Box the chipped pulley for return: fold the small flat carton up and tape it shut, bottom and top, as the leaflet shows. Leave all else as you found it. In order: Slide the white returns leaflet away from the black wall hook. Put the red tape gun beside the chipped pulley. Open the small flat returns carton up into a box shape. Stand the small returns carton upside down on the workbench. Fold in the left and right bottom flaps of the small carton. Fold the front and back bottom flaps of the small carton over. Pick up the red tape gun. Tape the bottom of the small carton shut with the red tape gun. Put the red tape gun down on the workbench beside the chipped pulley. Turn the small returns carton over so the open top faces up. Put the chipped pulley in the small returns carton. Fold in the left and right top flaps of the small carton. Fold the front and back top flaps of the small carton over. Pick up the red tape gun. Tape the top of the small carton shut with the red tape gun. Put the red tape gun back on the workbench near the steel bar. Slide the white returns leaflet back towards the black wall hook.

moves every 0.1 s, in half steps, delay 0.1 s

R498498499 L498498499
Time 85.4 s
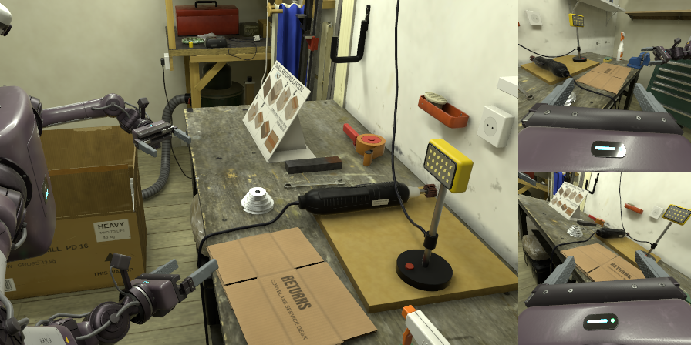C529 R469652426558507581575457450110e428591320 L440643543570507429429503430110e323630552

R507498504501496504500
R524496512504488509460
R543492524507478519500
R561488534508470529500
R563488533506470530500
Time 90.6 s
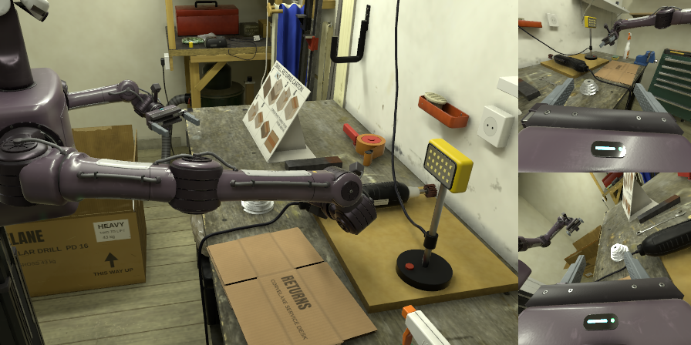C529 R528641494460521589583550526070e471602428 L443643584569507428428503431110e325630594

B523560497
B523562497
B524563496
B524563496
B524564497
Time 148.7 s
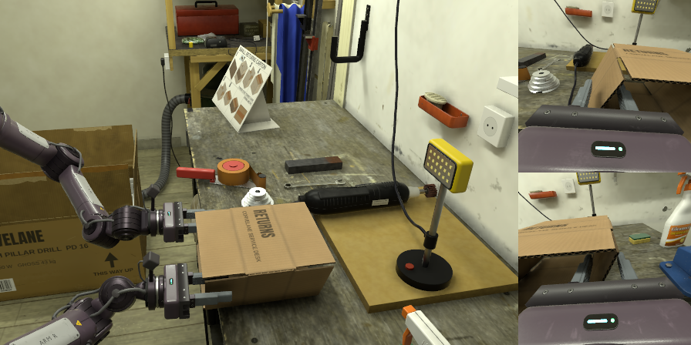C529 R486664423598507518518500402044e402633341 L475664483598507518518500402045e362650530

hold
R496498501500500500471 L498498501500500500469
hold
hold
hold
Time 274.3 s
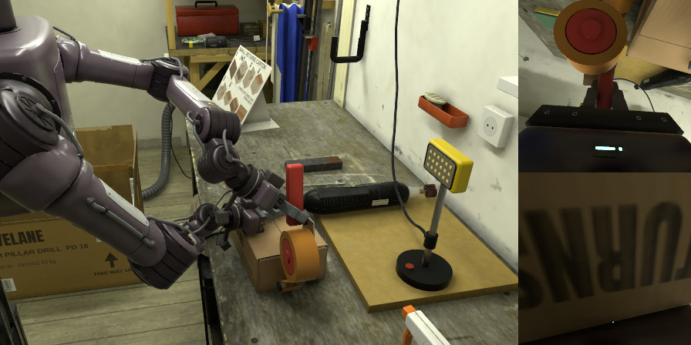C529 R517664495587516547453500588015e460620395 L524636445579561509473521594022e444584515

L499496511
L500494533
L501494543
L497496536500498500500
L493494520
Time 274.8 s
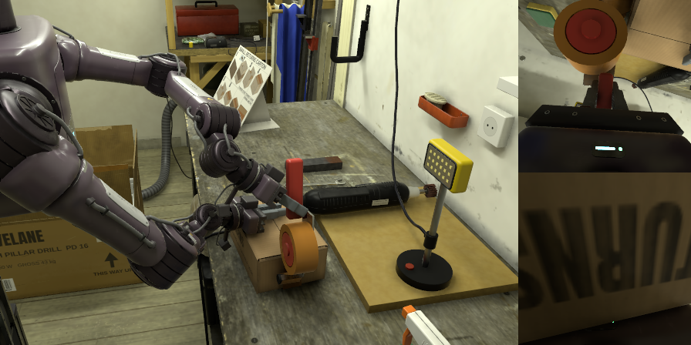C529 R517664495587516547453500588015e460620394 L524635452579561508473522594022e441582521

R500514494 L495492512
L498494509
hold
hold
L496498509
L495496512
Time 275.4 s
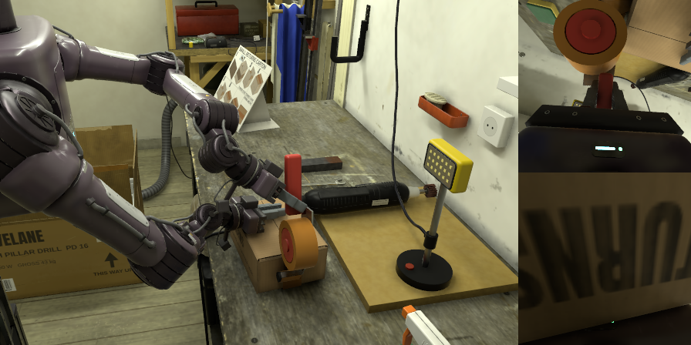C529 R517664495587516547453500588015e460620395 L524634453579561508472524593022e440582522

Le505492497
hold
hold
L497500511
L497498513
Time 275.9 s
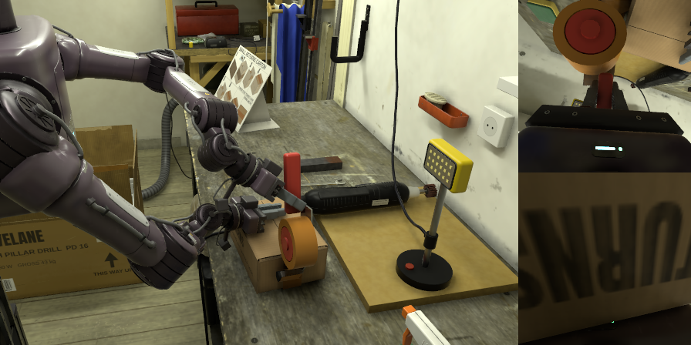C529 R517664495587516547453500588015e460620395 L524634453579561508472524593022e440581523

hold
hold
hold
L497500511
L495498514
L495498514
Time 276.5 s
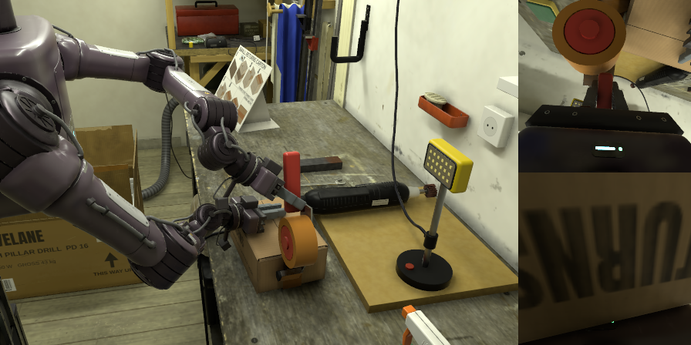C529 R517664495587516547453500588015e460620395 L524633454579561508472525593023e440581524

hold
L498500509509500502500
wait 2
L497500513
L496498516
hold
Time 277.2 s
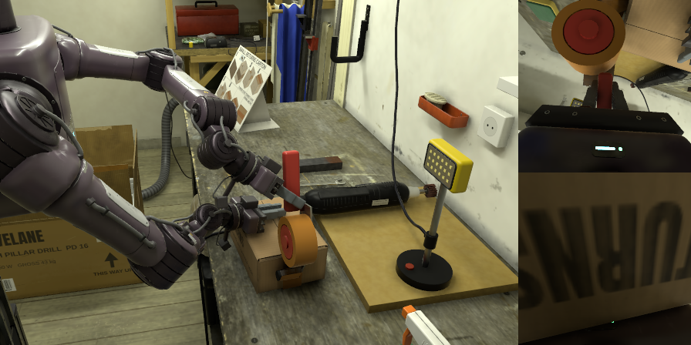C529 R517664495587516547453500588015e460620395 L523633455579561507473525593023e439580525

hold
hold
L497496513
L498490515509498502500
L496478518507498502500
L496468518
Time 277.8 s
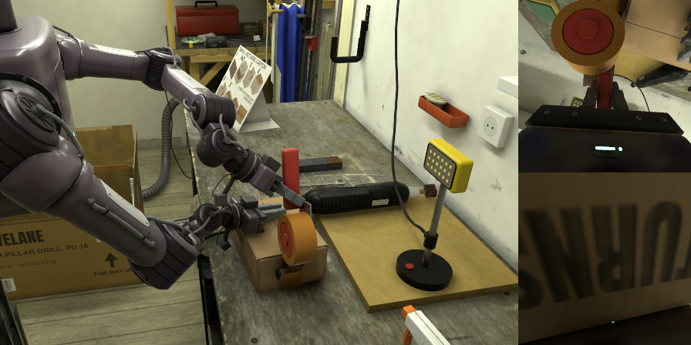C529 R517664495587516547453500588015e460620395 L523631456579561507473526593023e438580525

L496458516504500501500
L496456516500500500500e498492507
L495464520495500497500
L495476526491500496500
L489490538489500497500
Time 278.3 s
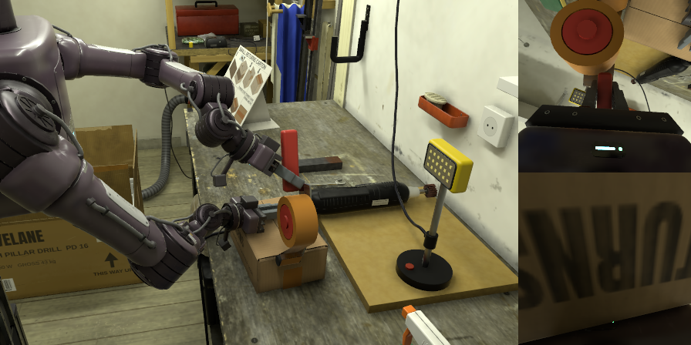C529 R517664495587516547453500588015e460620395 L523622458580560504473530591023e436579528

L486500549489500497500
L483508552491498496500
R500512494 L483510554494498500500e451488540
R500502494 L483516554494500502500e450488532
R494490493 L486516547494500500500e451492527
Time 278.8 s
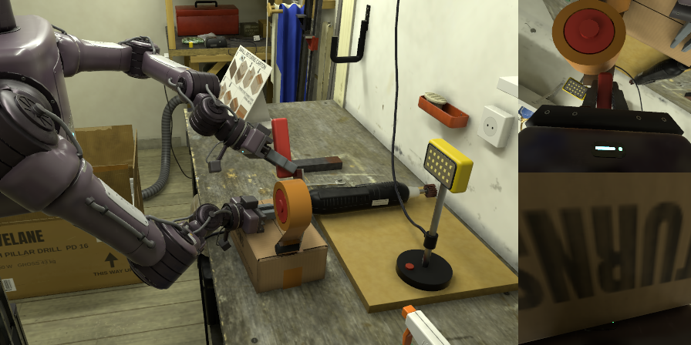C529 R517664495587516547453500588015e460620395 L519620470583556496474544586022e422577541

R466484488495500505500 L489514528
R433484482494498510500 L494510508
R411494476496498509500e493510481
R410504472496500507500e483512492
R437516479e480512501
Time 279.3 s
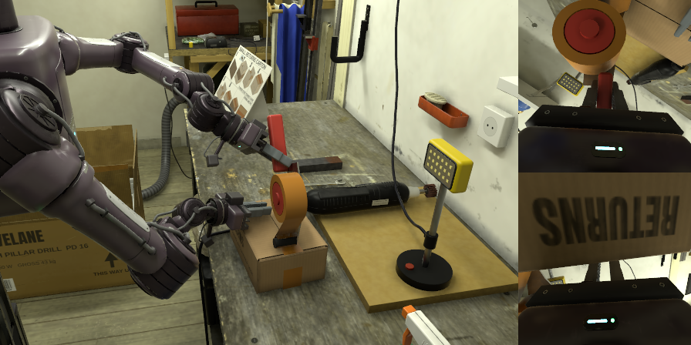C529 R502662491585524547452501587015e460622389 L518621476584554493475549584022e414575546

R466526490 L497510503503500503500
R487520497 L496512507501500504500
R493518496 L493512514499500502500
L488514532496500501500
L482516550494500500500
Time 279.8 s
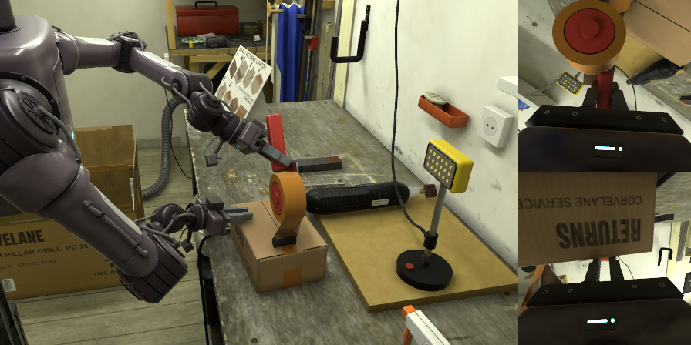C529 R495664490585523547452500588015e457624390 L517621478584553492476551582022e410575548

L478518572489500499500
L473520588487500499500
L473522592487500497500
L473522592487500497500e430480510
L472524590487498499500
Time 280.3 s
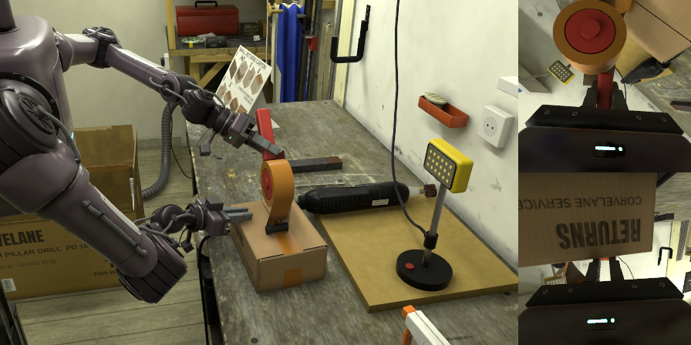C529 R495664490585523547452500588015e457624390 L511624497586548484478563575022e391574552

L474524592489498499500
L474528590487498497500
L472530590485498498500
R500520494 L473530588485500498500
R500524494 L475532585485500498500
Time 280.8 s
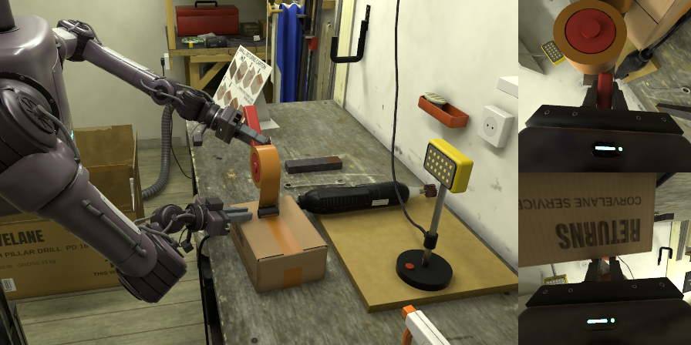C529 R495664490585523547452500588015e457624390 L503630524589538475483578560022e374569553

L478536580483498498500
R500526492 L478538574481498497500
L480542567478498495500
L483544562476498496500
L483544560476498496500
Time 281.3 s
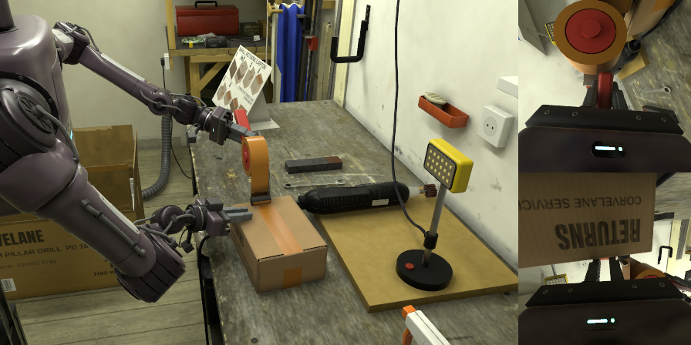C529 R495664490586522547452500588015e456624390 L497638544591525468488591539022e375574552

L484544556478498495500
L487542538482498496500e531540492
L496532516486498495500
R500528492 L503518495
L506512482496500499500
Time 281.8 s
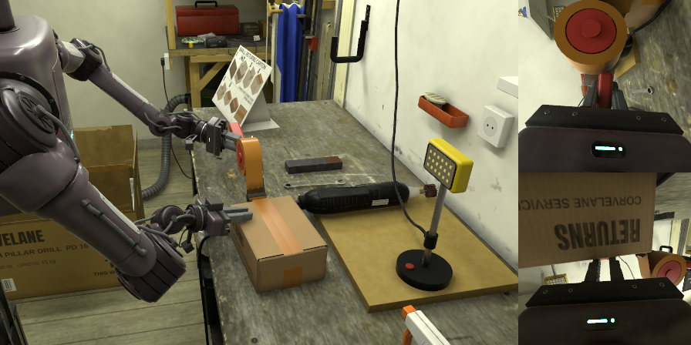C529 R495664490586521547452500588015e456624390 L494648555592515465492597523022e381583551

L507510478
L505514478
L505518478496502499500
L507516478
L508514477498504501500
